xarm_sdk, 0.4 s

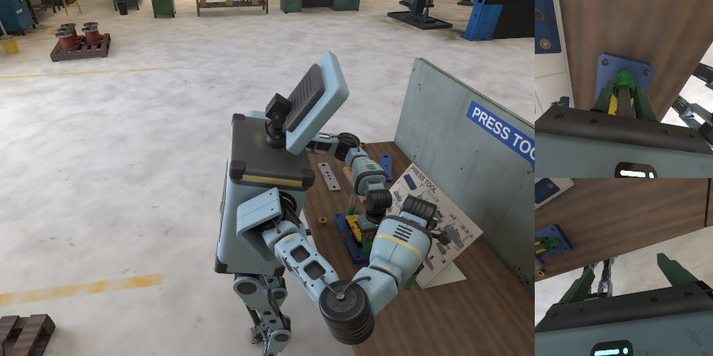R 345 -350 315, 0 1 -100, 0 -100 -1, 110. L 393 -45 94, 0 0 -100, -99 -10 0, 35. Base. Camera -54 -941 1087, 5 80 -60, 100 -6 0
right.set_servo_cartesian([345.0, -350.0, 315.2, -179.7, -0.2, 0.0])
right.set_gripper_position(850)
left.set_servo_cartesian([393.2, -45.0, 94.2, -179.8, 0.0, -84.1])
left.set_gripper_position(269)
base.move(0.0, 0.0, 0.0)

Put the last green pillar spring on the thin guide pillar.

right.set_servo_cartesian([344.9, -350.1, 315.3, -179.7, -0.2, 0.0])
left.set_servo_cartesian([393.1, -45.0, 94.4, -179.8, 0.0, -84.1])
left.set_gripper_position(384)
base.move(0.0, 0.1, 0.0)
